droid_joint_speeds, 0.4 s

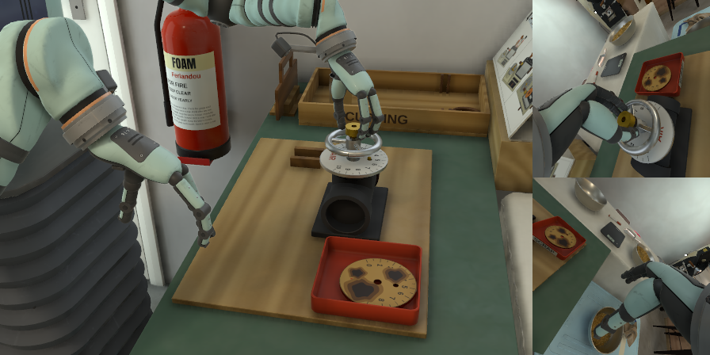R joints 31 32 -20 131 76 -139 97, 427 -178 236, 0 0 -100, 100 0 0, 81, tips 13 -10 103, 18 89 104, 3 90 105. L joints 37 49 -29 101 76 -79 33, 526 224 176, 0 0 -100, -87 49 0, 32, tips 14 -17 105, 19 -62 106, 3 -62 105. Torso joints 312. Base. Camera 742 -618 599, -35 79 -51, 92 38 -5

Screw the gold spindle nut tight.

[0.00, 0.00, 0.00, 0.00, 0.00, 0.00, 0.00, 0.00, 0.000, 0.000, 0.000, 0.000, 0.000, 0.000, 0.000, 0.000, 0.000, 0.10, -0.43, -0.10, 0.15, -0.68, -1.43, 2.59, 0.59, 0.000, 0.000, 0.000, 0.000, 0.000, 0.000, 0.000, 0.000, 0.000, 0.000, 0.000, 0.000, 0.000]
